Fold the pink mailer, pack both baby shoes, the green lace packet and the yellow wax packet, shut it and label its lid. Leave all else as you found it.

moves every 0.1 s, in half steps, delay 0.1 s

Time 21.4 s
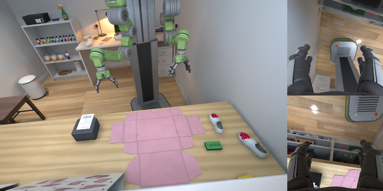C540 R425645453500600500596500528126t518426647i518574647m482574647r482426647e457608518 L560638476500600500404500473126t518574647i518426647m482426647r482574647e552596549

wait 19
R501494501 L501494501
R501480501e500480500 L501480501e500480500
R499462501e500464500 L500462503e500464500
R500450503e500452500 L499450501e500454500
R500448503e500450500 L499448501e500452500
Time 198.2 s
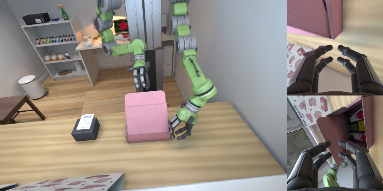C540 R497605395504555417520581555019t518482647i518517646m482518646r482482646e439589495 L527648345450583477586549490012t519514646i518486647m482486647r482514646e555571431

R540462494500478530500 L438528491496504517500
R523478498499488517500 L465518500498502510500
Re518516487
Re510516493
L498500504
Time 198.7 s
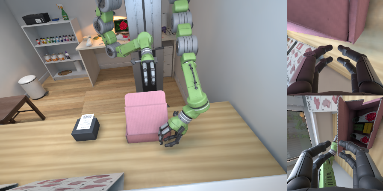C540 R504598394504556417497583556019t518482647i518517646m482518646r482482646e444591490 L516653343440577478580558487012t519514646i518486647m482486647r482514646e553569425

hold
R501502499503500500500 L498498504
R504522483511502501500 L499500511500502500500
R507542466520504501500t500503499i500498500m500498500r500502500 L499504520
R508548464518502500500m500497499r500503499 L502504523500502500500
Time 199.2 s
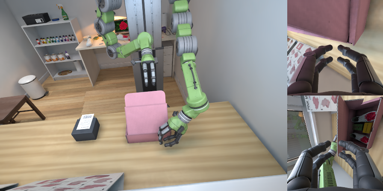C540 R504602391503560420497580560019t518482647i518517646m482518646r482482646e449592487 L516653344440577479580558487012t519514646i518486647m482486647r482514646e553570427

R504540472511500501500t500507497i500492497m500492497r500509497 L502502517
R501524486t500499500i500501500m500501500r500500501 L501500510
Rt500502499i500496499m500496499r500504499
Rt500506498i500492497m500492497r500509496
Rt500507498i500491497m500491497r500510496
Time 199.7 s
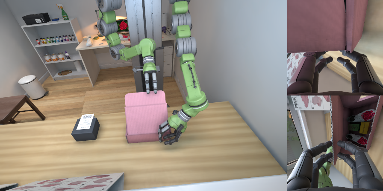C540 R505609386503566424497576565011t518486645i518513645m482513645r482487646e451592485 L516654347440577479580558486012t519514646i518486647m482486647r482514646e553572430

Rt500507498i500490496m500490496r500511496 L500498503
R500500503i500492497m500492497
R499506511493500498500t500506498i500491497m500491497r500510496 L501498504
R499514520483500499500i500492497 L500498506
R499522525475500499500
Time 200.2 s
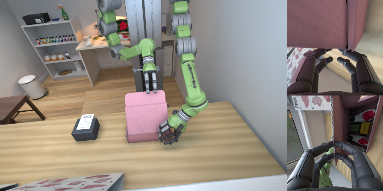C540 R505610387503563423498578563000t518491644i518506643m482507643r482492644e449592487 L516654347440577479580558486012t519514646i518486647m482486647r482514646e553572430

R499524525469500498500
R499528523466500498500
R499532520465500500500 L500500503
R500538518469500501500
R501538516473500500500
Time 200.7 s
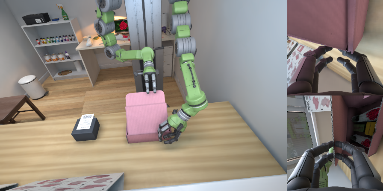C540 R505615392503540408499592540000t518491644i518506643m482506643r482492644e438594492 L516654348440577479580558486012t519514646i518486647m482486647r482514646e553572431

R501544513480498499500
R501546507489498499500t500505498i500496499m500495499r500508497 L500500506
R501548504500500500500t500502499i500499500m500499500r500504499
R500550503514500501500t500500499i500502501m500502501r500501500
R500550503523500501500m500502500r500500499
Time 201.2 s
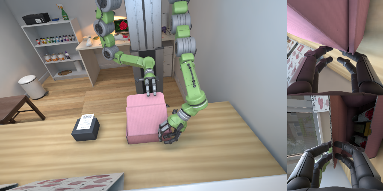C540 R505625395503530405499595530000t518490645i518505642m482505643r482490645e437595492 L516653347440577478580558486010t519514646i518487646m482486647r482514646e553572431

R500544500528500502500i500502500r500500499 Li500498500
R500538500528500502500t500501500i500501500
R500534500525500501500r500501500 L500500506
R500526500521500500500
R500518497517500501500r500502500
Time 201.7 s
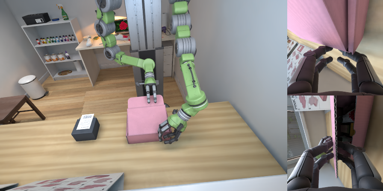C540 R505636395503551414498586551002t518489645i518507643m482507643r482489644e440595492 L516654348440577479580558486011t519514646i518486646m482486647r482514646e553572431

R500510497510500499500 Li500498501
hold
Rr500502499
hold
Rt500499499i500502500m500502500r500500499
Rt500497500i500504501m500504501r500498500
Rt500497500r500497500
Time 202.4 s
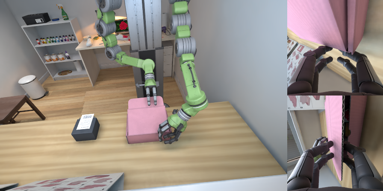C540 R505638395503556417498583556004t518488644i518508643m482508643r482489644e441595492 L516654348440577479580558486012t519514646i518486647m482486647r482514646e553572431

Rt500497500i500502500m500502500
R498496504t500499500r500498500
R498484513497498500500
R497470521493496501500
R497458524487498501500r500501500
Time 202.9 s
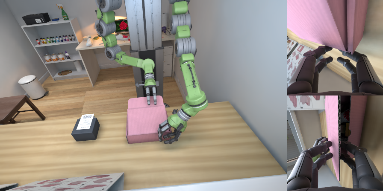C540 R505636396504555417498583555010t518485645i518511643m482511643r482485644e439594493 L516654348440577479580558486012t519514646i518485647m482486647r482514646e553573431

R498450518484498501500
R500446508482498498500 Li500500499
R500446500482500498500 Li500501500
R500454494483500499500 L503498503500498500500
R500462492484500501500 L505498503500496500500
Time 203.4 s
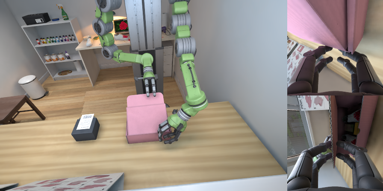C540 R505623398505543410498590543010t518485645i518511643m482511643r482486644e435593494 L516654348440577479580558486012t519514646i518486647m482486647r482514646e553573431

R500478494489500499500t500498501i500504502m500504502r500498501
R501490499t500497502i500506503m500505503r500496502
Rt500497502i500506503m500506503
Rt500500501i500501502m500502502r500500501
Rt500504501i500497501m500497501r500504501
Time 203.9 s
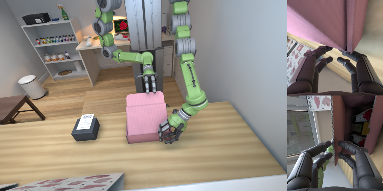C540 R505620397505537407498593537018t518482646i518516646m482516646r482483646e435593493 L517654348441577478580558488012t519514646i518486647m482486647r482514646e553573432

Rt500505500i500496500r500504500 Li500500499
Rt500505500i500495500m500495500r500505500
Rt500506500i500495500m500495500r500505500
Rt500505500i500495500m500495500r500505500
Rt500505500i500495500m500495500r500505500
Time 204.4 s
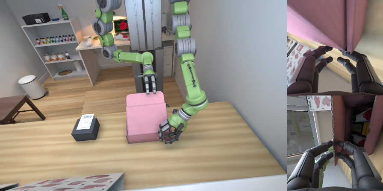C540 R505620397505537407498593537005t518490647i518510647m482511647r482489647e435593493 L517654348441577478580558488012t519514646i518486646m482486647r482514646e553573432

Rt500501500i500495500m500495500r500505500
Rt500504498i500495498m500494498r500505498
Rt500513493i500483491m500483491r500517491
Rt500521488i500473483m500473483r500528483 Li500500501
Rt500523487i500470481m500470481r500530481
Ri500471482
R500498503i500472482m500472482
R500500503
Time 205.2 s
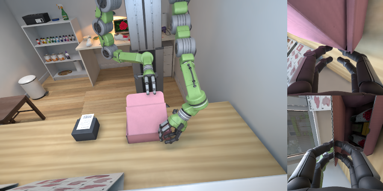C540 R505620397505538408498593538000t518493646i518506646m482506646r482493646e435593493 L517654348441577478580558488012t519514646i518486647m482486647r482514646e553573432

R500508508492502500500
R499518514484502501500
R498524515483500499500
R499526514485500498500 L500498503
R499528511487500498500
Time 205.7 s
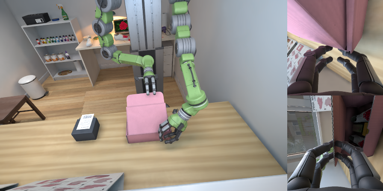C540 R504624399505528404498596528000t518493646i518506645m482506646r482493646e433593492 L517654348441577478580558488012t519514646i518486647m482486647r482514646e553573432

R500528508 L500500506
R500526506497500500500
R500526503
R500524497 L501502507
R502522493 L500502508i500499500
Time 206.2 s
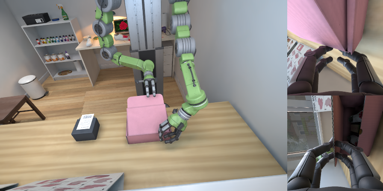C540 R504629401505524403499597524000t518493646i518506645m482506645r482493646e433594491 L517653348441577477580558488010t519514646i518488647m482486647r482514646e553573432

R502520490
R501518489 Lt499500501i500497500
Lt499500500i500495500
Li500494501
R503506489 Li500493501
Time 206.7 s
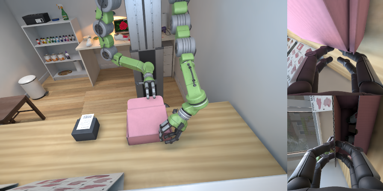C540 R504632401505524403499597524000t518494646i518506645m482506645r482494645e433595491 L517653347441577477580558488008t518514647i518490645m482486647r482514646e553573432

Li500492501
Li500491502
Li500490502
R503504489500500500500
R502498485492500500500 Li500489503
R502492482486500499500 Lt501500501i500489503
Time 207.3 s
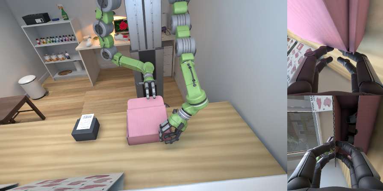C540 R504632401506522403498598521000t518494646i518506645m482506645r482494645e433595491 L517653347441577476580558488009t518514646i518489645m482486647r482514646e553573432

R504488478482500498500 Lt501500500i500488503
R503488476482500498500 Lt501500500
R503488476483500499500 Li500488503
R503488476486502499500 Li500487503
R504492478489502499500
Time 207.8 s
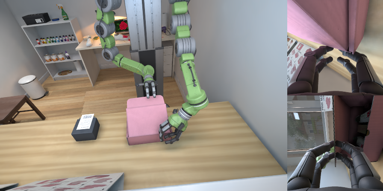C540 R505627397506506400499600506000t518494646i518506645m482506645r482494645e436596491 L517653347441577477580558488010t519514647i518488646m482486647r482514646e554573432

R503494479490500498500 Li500487503
R501496483494500500500
R499500487
R500504492
R500506492 Lt499500500i500491502
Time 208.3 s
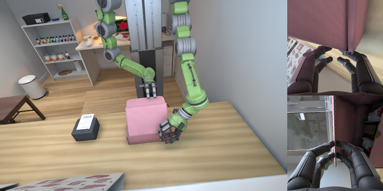C540 R505626394505501400500600501000t518494645i518507646m482506645r482494645e439597491 L517653348441577477580558488014t519514647i518484647m482486647r482514646e554573433

R500504494t500520489i500470481m500471482
Li500492502
Li500493502
hold
R500504497t500518490i500472483m500472483r500526485 Li500494502
R499510496506500500500t500516492i500476486m500476486r500523488 L498504510500500500500i500495502
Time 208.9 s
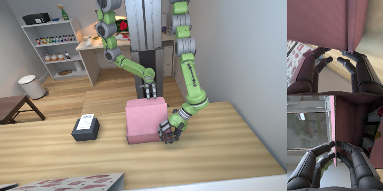C540 R505627394505501400500600501000t518494645i518507646m482507646r482494645e439597491 L517653348441577477580558488015t518514647i518483647m482486647r482514646e554573433

R499518496511498501500t500511495i500483491m500483491r500515492 Lt501500500
R499522501520498501500t500503499i500495498m500495498r500505498 L498504507i500495501
R497524505528500502500t500499500i500500499m500500499r500499500 Li500496501
R498524504534500502500t500498500i500500499m500500499
R499526501540500502500t500497500i500500499m500500499r500498500 Li500497501
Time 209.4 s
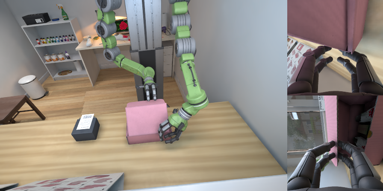C540 R505631394506516401499599516001t518493645i518510647m482510647r482493645e437596492 L517653348441577477580558488015t519514647i518483648m482486647r482514646e554574433

R499526501542500502500t500497500i500500499m500500499r500499500 Li500498501
R499526501542500502500t500494501i500502499m500502499r500496501 Li500498500
R500524500538500503500t500493501i500501498m500501498r500494503 Li500499500
R500522497532502503500t500493501r500494503
R500516497527502503500t500496501i500499498m500498498r500496503 Li500499500
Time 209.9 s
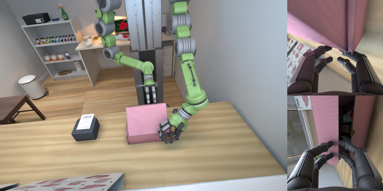C540 R505638395506546411497589546014t518486646i518515647m482516647r482486645e439594493 L517653348441577477580558488014t519514647i518484647m482486647r482514646e553573433

R499512499520500501500t500500501i500500499 Lt499500499
R500508500i500500501m500500501r500497502 Li500500501
R500504500504500502500i500500501 Li500501500
hold
hold
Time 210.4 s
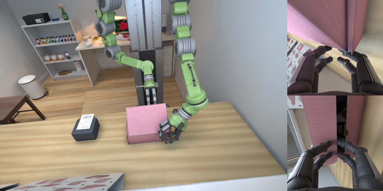C540 R505641395505555417497583555014t518485647i518515647m482515647r482483647e440594493 L517653348440577477580558488014t518514646i518484647m482486647r482514646e553574433

L500488503i500503499m500502499r500498500
Rr500499501 L501472504500498497500t501497499i500509497m500507497r500493498
R499508499506500500500 L501460516503498489500t501493498i500513495m500512495r500489496
R499514499508498500500t500503500i500497500m500497500r500503500 L498458531508498479500i500510496m500509496
R499512496t500506500i500495500m500494500r500506500 L496460541507498483500t500503501i500494502m500494502r500506502
